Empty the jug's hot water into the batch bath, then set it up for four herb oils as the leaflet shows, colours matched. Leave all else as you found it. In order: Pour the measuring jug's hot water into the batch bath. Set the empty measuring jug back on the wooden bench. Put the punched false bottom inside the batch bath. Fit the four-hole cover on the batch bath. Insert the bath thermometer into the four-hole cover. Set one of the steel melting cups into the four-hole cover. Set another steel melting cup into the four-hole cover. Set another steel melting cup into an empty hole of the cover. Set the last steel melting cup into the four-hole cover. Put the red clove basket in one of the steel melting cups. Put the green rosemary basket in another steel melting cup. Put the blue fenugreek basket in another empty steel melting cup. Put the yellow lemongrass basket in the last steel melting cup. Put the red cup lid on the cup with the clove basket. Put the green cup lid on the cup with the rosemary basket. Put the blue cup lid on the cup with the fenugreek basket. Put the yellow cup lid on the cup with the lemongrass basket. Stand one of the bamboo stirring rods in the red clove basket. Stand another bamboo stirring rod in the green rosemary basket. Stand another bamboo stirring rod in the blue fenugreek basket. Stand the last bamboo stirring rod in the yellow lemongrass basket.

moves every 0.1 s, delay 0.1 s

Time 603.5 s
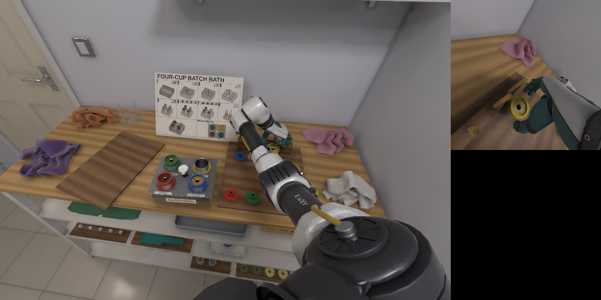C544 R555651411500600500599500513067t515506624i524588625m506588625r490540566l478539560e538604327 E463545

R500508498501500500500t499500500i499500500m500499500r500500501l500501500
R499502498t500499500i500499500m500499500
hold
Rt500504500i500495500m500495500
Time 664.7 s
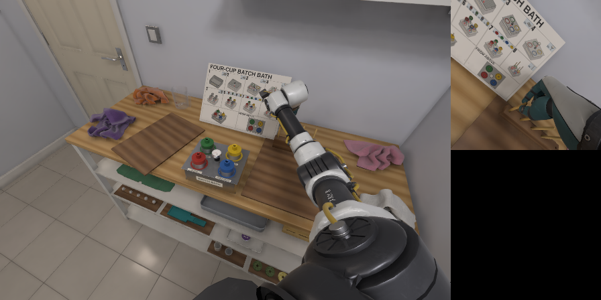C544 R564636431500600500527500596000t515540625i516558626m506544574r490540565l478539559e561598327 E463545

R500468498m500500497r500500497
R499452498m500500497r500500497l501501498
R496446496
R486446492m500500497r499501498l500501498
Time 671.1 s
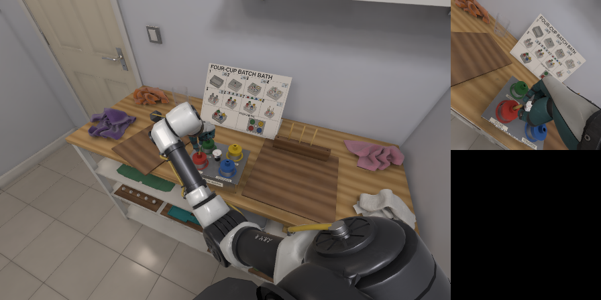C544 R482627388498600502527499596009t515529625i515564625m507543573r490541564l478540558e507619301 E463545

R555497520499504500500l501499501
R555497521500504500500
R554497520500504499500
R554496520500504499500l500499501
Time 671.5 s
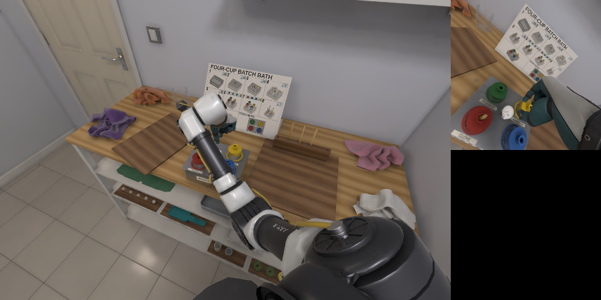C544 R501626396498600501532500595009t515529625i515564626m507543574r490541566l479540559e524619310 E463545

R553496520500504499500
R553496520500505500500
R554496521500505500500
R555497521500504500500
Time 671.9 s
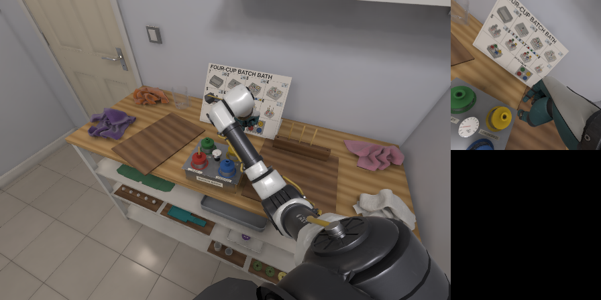C544 R525625406499600501539500592009t515529625i515564626m507543574r490541566l478539560e548613318 E463545

R554497520500504499500
R554496520500504499500
R554496520500505499500
R554496521500505500500
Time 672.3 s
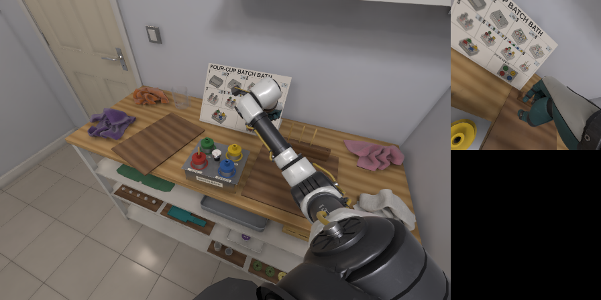C544 R543625413499600500543500590009t515529625i515564626m507543574r490541566l478539560e560606320 E463545

R553497520500504500500
R550496519501504500500
R546497517501504499500
R535501513
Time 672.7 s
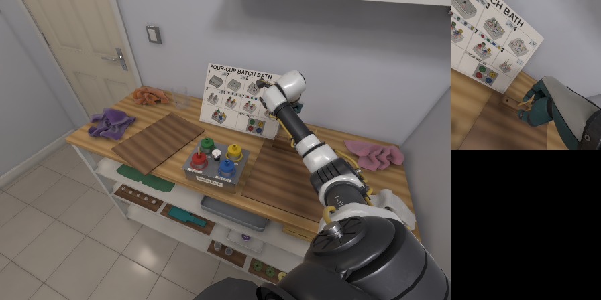C544 R567624422499600500549501587009t515529625i515564626m507543574r490541566l478539560e570596324 E463545

R521507508500502499500
R509509502
R502505499
R501500499
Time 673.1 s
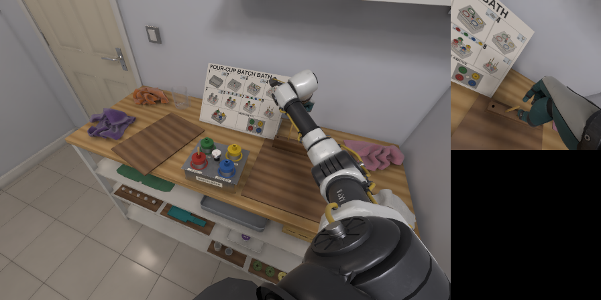C544 R574627426500600499551501586009t515529625i515564626m507543574r490541566l478539560e569595325 E463545

R500498499
hold
hold
hold
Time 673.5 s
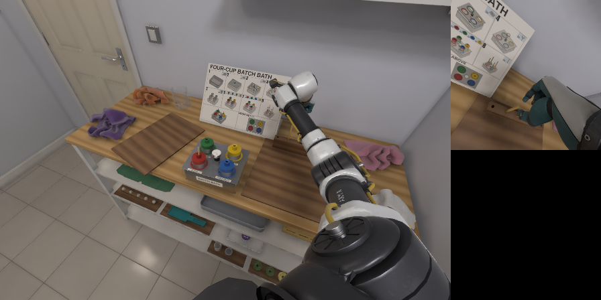C544 R575627426500600500551500586009t515529625i515564626m507543574r490541566l478539560e569595325 E463545

hold
R500507498t500502500i500499500
R501515499
R501521499t501506499i501494499m500500499r500500499l501501499
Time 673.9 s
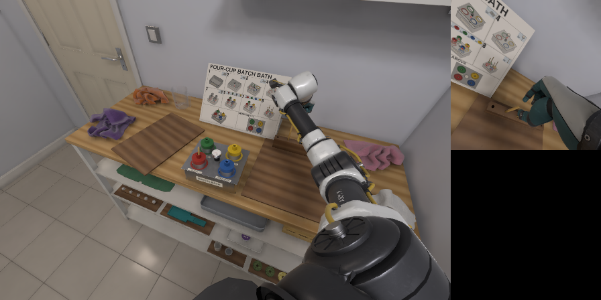C544 R575629426500600500551500586008t515530625i515564626m507543574r490541566l478539560e568596325 E463545

R500519499t500501500i500499500m499500501r500499500l501500500
R500512498t500505499i500495499m499500500r500500499l501500499
Rt500499500i500501500m500500501r500500501l500500501
Ri500501500
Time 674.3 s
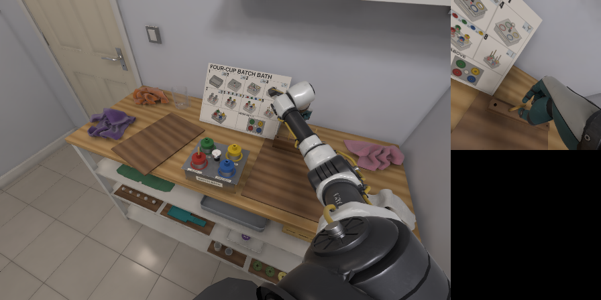C544 R575636426500600499551500586004t515533624i516561625m506543574r490540565l479539559e567598324 E463545

Rt500503501i500497501
Rt500504500i500497500
Rt500505500i500495500
Rt500506500i501494500
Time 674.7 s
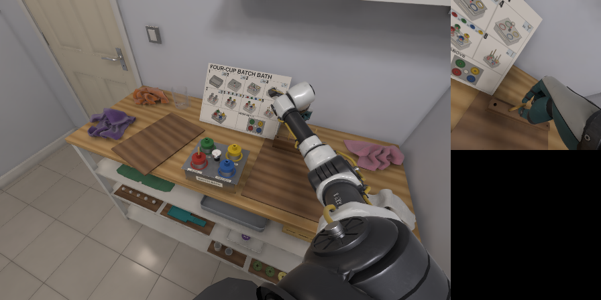C544 R575636426500600500551500586000t515535625i516558626m507543574r490541566l479539560e567598324 E463545

Ri501497500
Rt500503498i501496498m500500499r500500499l500500499
R499496499t501505497i501494497m500500497r500500497l501500497
R499482499
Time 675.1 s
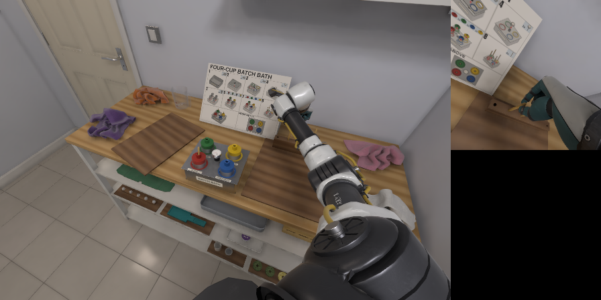C544 R575636426500600500551500586000t515538625i516557626m507543574r490541566l478539560e567598324 E463545

R499465498t501508498i501492498m500500497r500500497
R500449498m500500497r500500497l500500497
R497443497
R484447495t500508498m500500497r500500497
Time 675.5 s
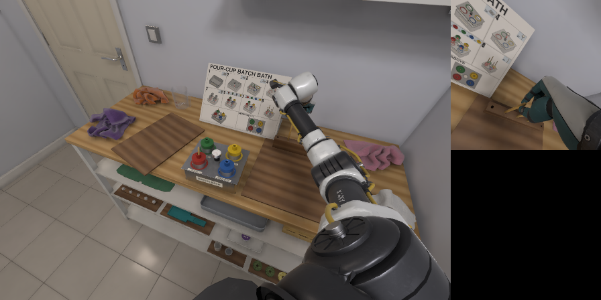C544 R575622426500600500551500586000t515538624i516556626m507543570r490540562l479539556e569592326 E463545

R467458492r500501498l500501498
R452472489
R444483488m500501498r500501499
R439489487
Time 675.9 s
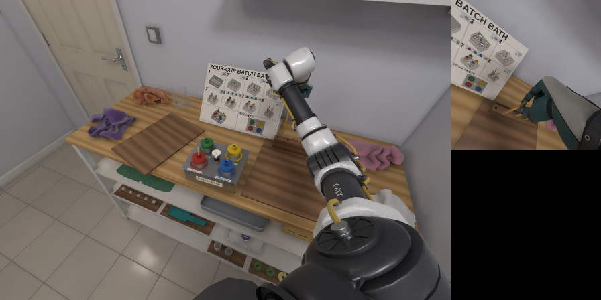C544 R565609424500600500551500586000t515538624i516556626m507543568r490541560l478540554e564592329 E463545

R439491487
R440490487
R441490487
R441490486
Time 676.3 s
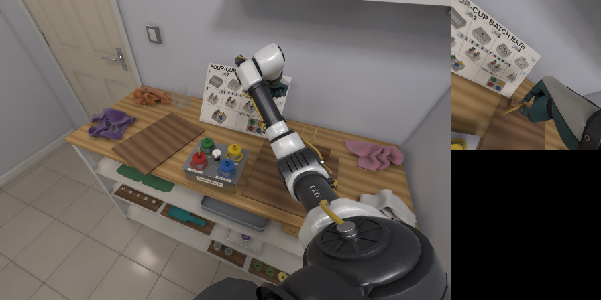C544 R542605419500600500551500586000t515538624i516556626m507544566r490541559l478540554e546597330 E463545

R440490486
R439489486
R440489487
R440490486
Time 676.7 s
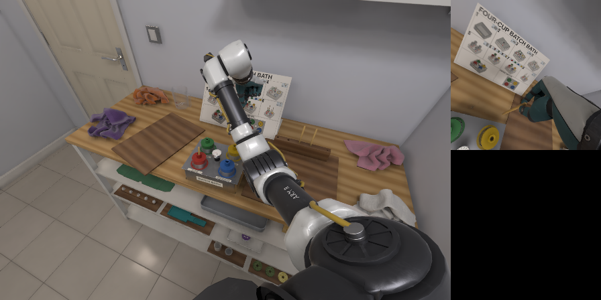C544 R515601414500600500551500586000t515538624i516556626m507544566r490541559l478540554e520598329 E463545

R442491487
R446491487
R453493489
R466500492
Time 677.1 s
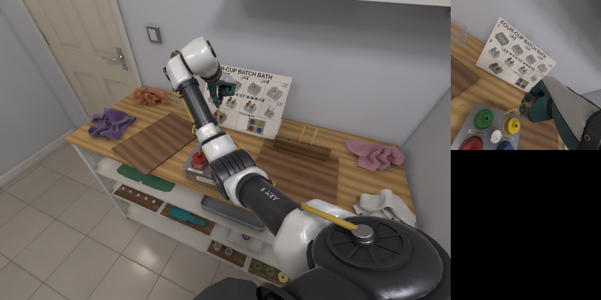C544 R496599410500600500551500586000t515538624i516556626m507544566r490541559l478540554e507595327 E463545

R480507495t502507498
R492507497
hold
R500499498
